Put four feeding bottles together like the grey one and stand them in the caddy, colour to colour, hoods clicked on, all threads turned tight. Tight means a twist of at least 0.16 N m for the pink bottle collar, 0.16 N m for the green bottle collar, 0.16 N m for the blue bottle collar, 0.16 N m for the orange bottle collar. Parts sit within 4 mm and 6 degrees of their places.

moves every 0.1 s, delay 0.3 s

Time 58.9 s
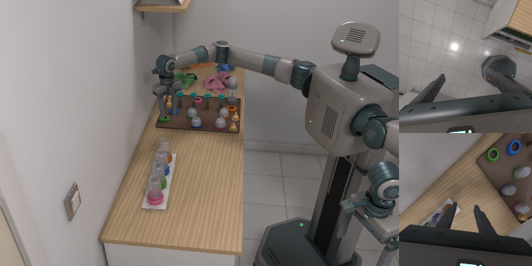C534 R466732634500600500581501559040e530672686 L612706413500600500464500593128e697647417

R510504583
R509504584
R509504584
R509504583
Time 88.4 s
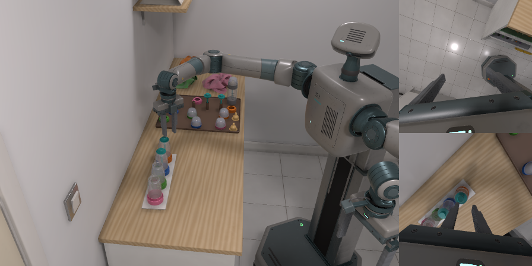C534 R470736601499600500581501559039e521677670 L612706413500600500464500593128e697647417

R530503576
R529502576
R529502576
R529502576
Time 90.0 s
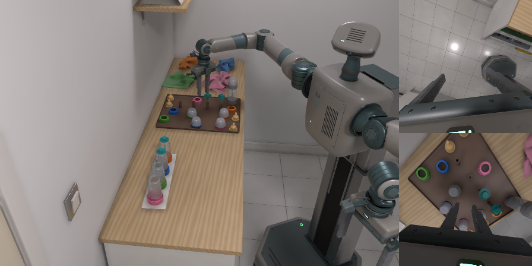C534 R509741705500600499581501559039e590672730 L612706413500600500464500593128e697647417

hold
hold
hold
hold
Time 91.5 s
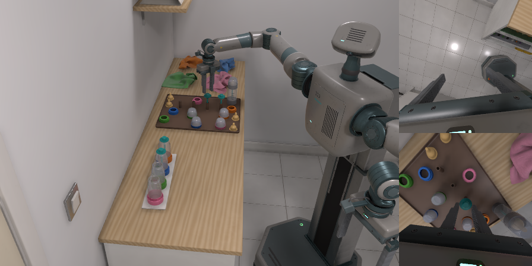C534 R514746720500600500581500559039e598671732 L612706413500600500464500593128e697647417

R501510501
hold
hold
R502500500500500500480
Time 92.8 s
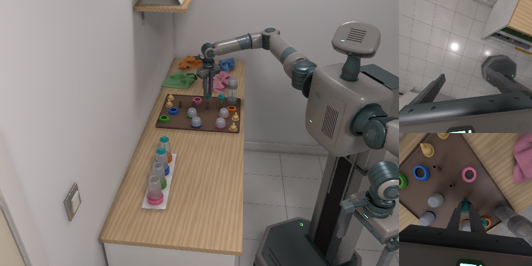C534 R514752720500600500581500559022e597671732 L612706413500600500464500593128e697647417

R501460500e504502501
R500445496
R494444478
R487453457
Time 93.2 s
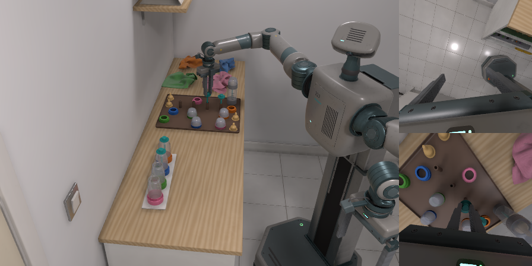C534 R514749720500600500581500559022e598671732 L612706413500600500464500593128e697647417

R480467439
R477478430
R476486427
R477490426
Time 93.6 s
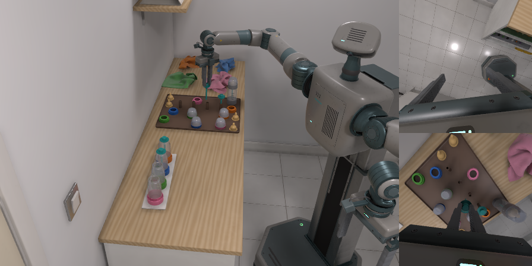C534 R512731711499600500581500559022e595671731 L612706413500600500464500593128e697647417

R477491427
R477491427
R477491426
R476491426e443501465 Le499499500
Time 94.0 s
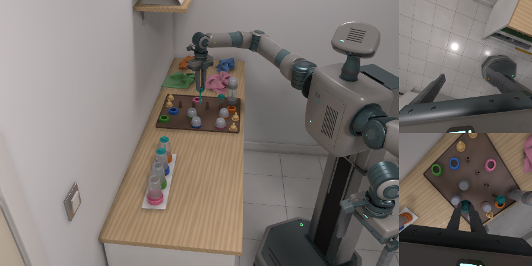C534 R503726686500600501581500559022e579673726 L612706413500600500464500593128e697647417

R476492426e444499461
R476491426e445497457
R477491426
R477491426
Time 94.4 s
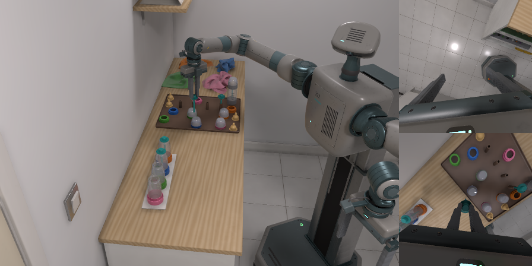C534 R495723660500600500581500559022e560674716 L612706413500600500464500593128e697647417

R477492427
R476492427
R476491427
R476491427
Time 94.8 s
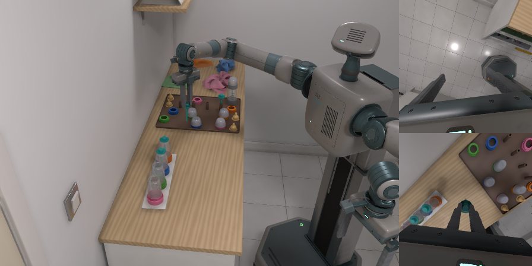C534 R486721635500600500581499559022e541673700 L612706413500600500464500593128e697647417

R477491426e466483436
R477492427e470480434
R476491427e474480431
R476491427
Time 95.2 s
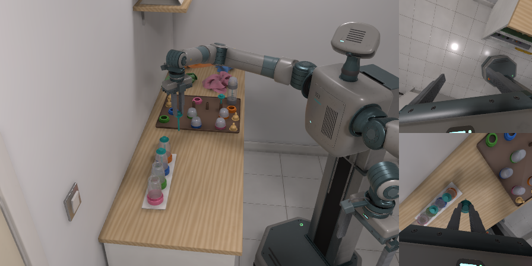C534 R478718609501600500581499559022e526672680 L612706413500600500464500593128e697647417

R476492427
R476494428
R477498430
R478503435
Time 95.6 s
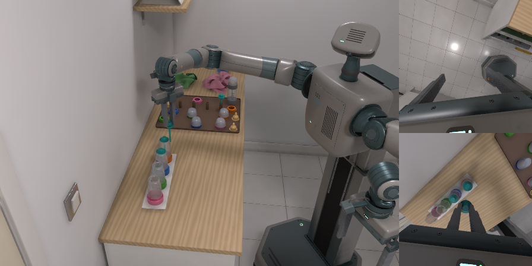C534 R470715583501600500581499559022e516666656 L612706413500600500464500593128e697647417

R483508451
R489512469
R495510487
hold
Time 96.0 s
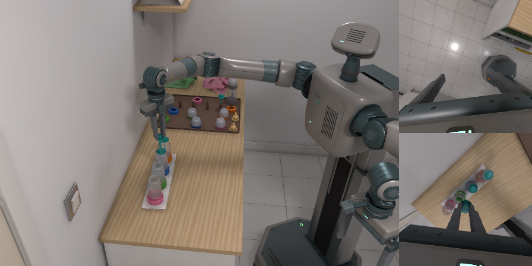C534 R462715559501600501581499559022e513663628 L612706413500600500464500593128e697647417

R500501501
hold
hold
R501509501
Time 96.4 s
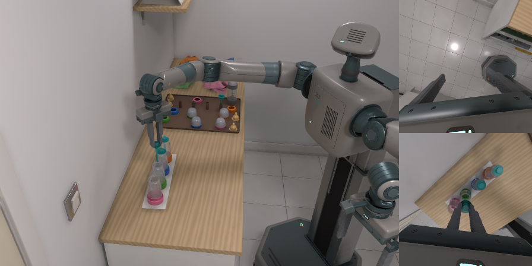C534 R460718553500600500581500559022e513664619 L612706413500600500464500593128e697647417

R501521502
R501540502
R501553502
R501555501
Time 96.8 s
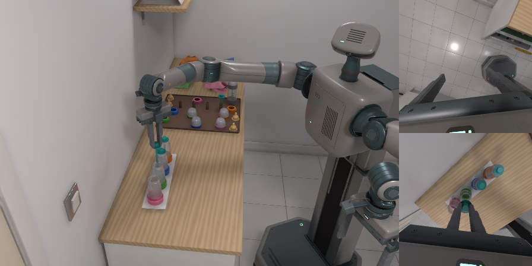C534 R460720553500600500581500559022e513665619 L612706413500600500464500593128e697647417

R501547501
R501532501
R501519501
R501509502
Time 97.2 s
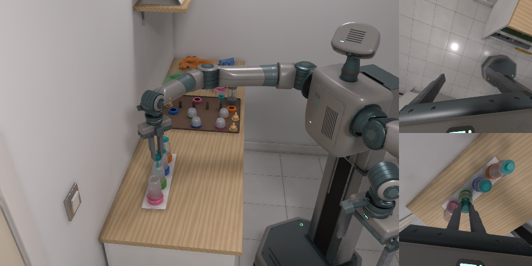C534 R460737553500600500581500559022e512674620 L612706413500600500464500593128e697647417

hold
hold
R501499501
hold
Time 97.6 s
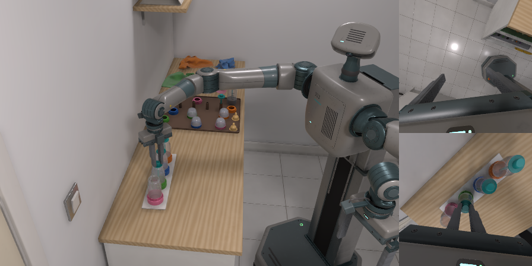C534 R460744553500600500581500559022e512678620 L612706413500600500464500593128e697647417

hold
hold
hold
R501499503
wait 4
R501498501
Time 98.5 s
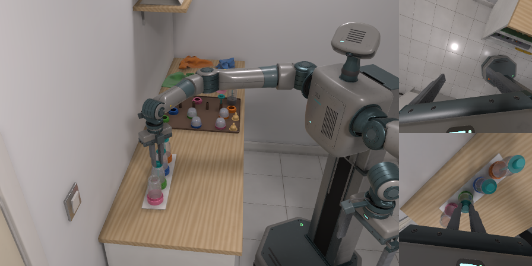C534 R460744553500600500581500559022e512679621 L612706413500600500464500593128e697647417

R501496501
R501495501
R501494502
hold
hold
